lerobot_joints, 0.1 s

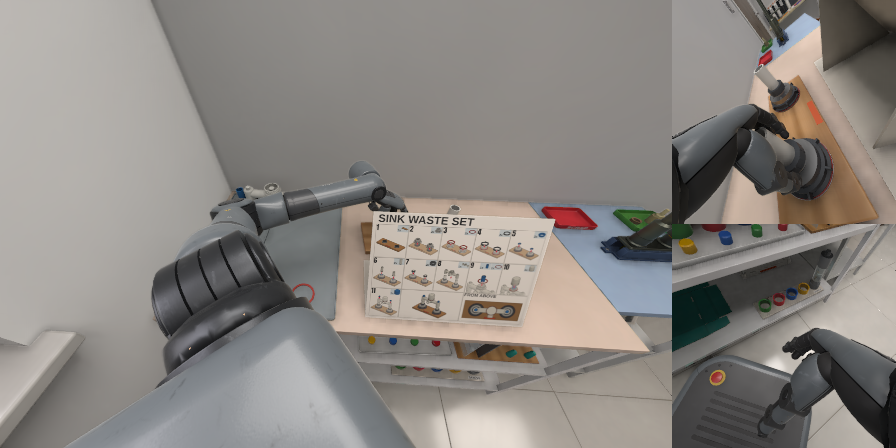R joints -14 13 -33 52 -148 16 -162, 190 -65 478, -37 37 -85, 90 -9 -43, 96, tips 17 -13 122, 29 106 123, 6 107 125, -18 107 121. L joints 7 62 -12 101 67 -54 -8, 570 400 909, 1 0 -100, -92 40 -1, 56, tips 17 -10 123, 27 -83 125, 6 -83 124, -13 -40 67. Torso joints 708. Base. Head 54 46. Camera 97 66 1464, 41 56 -72, 81 -59 0
{"right_j1.pos": -14.3, "right_j2.pos": 12.8, "right_j3.pos": -32.8, "right_j4.pos": 52.0, "right_j5.pos": -148.2, "right_j6.pos": 15.7, "right_j7.pos": -162.3, "right_grip.pos": 100, "right_thumb_x.pos": 16.9, "right_thumb_y.pos": -12.7, "right_thumb_z.pos": 121.9, "right_index_x.pos": 29.1, "right_index_y.pos": 106.0, "right_index_z.pos": 123.5, "right_middle_x.pos": 5.6, "right_middle_y.pos": 107.1, "right_middle_z.pos": 124.6, "right_ring_x.pos": -18.0, "right_ring_y.pos": 106.9, "right_ring_z.pos": 121.1, "left_j1.pos": 6.9, "left_j2.pos": 61.9, "left_j3.pos": -11.9, "left_j4.pos": 100.7, "left_j5.pos": 66.7, "left_j6.pos": -53.8, "left_j7.pos": -8.2, "left_grip.pos": 58, "left_thumb_x.pos": 16.7, "left_thumb_y.pos": -10.4, "left_thumb_z.pos": 123.5, "left_index_x.pos": 26.8, "left_index_y.pos": -83.0, "left_index_z.pos": 124.8, "left_middle_x.pos": 5.6, "left_middle_y.pos": -82.8, "left_middle_z.pos": 124.2, "left_ring_x.pos": -13.1, "left_ring_y.pos": -40.0, "left_ring_z.pos": 66.5, "t1.pos": 708.2, "forward.pos": 0.0, "left.pos": 0.0, "turn_left.pos": 0.0, "pan.pos": 54.0, "tilt.pos": 45.8}

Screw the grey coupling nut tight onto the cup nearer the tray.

{"right_j1.pos": -14.3, "right_j2.pos": 12.8, "right_j3.pos": -32.8, "right_j4.pos": 52.0, "right_j5.pos": -148.2, "right_j6.pos": 15.8, "right_j7.pos": -162.3, "right_grip.pos": 100, "right_thumb_x.pos": 16.8, "right_thumb_y.pos": -12.7, "right_thumb_z.pos": 121.9, "right_index_x.pos": 29.1, "right_index_y.pos": 105.9, "right_index_z.pos": 123.5, "right_middle_x.pos": 5.6, "right_middle_y.pos": 107.0, "right_middle_z.pos": 124.6, "right_ring_x.pos": -18.0, "right_ring_y.pos": 106.8, "right_ring_z.pos": 121.1, "left_j1.pos": 7.3, "left_j2.pos": 61.9, "left_j3.pos": -12.0, "left_j4.pos": 100.3, "left_j5.pos": 67.2, "left_j6.pos": -53.9, "left_j7.pos": -9.0, "left_grip.pos": 50, "left_thumb_x.pos": 16.7, "left_thumb_y.pos": -15.4, "left_thumb_z.pos": 123.5, "left_index_x.pos": 26.8, "left_index_y.pos": -78.0, "left_index_z.pos": 124.8, "left_middle_x.pos": 5.6, "left_middle_y.pos": -77.8, "left_middle_z.pos": 124.2, "left_ring_x.pos": -13.2, "left_ring_y.pos": -40.0, "left_ring_z.pos": 66.7, "t1.pos": 708.2, "forward.pos": 0.0, "left.pos": 0.0, "turn_left.pos": 0.0, "pan.pos": 53.9, "tilt.pos": 45.8}
